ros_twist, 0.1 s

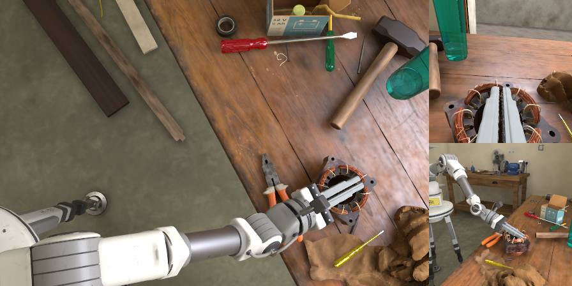R 439 -725 839, 63 -69 -36, -74 -67 0, 4. Camera 311 -466 1693, 14 5 -99, 30 -96 0

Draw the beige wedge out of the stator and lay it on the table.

twist: {linear: {x: 0.000, y: 0.000, z: 0.000}, angular: {x: 0.00, y: 0.00, z: 0.00}}
gripper: {position: 0.000}
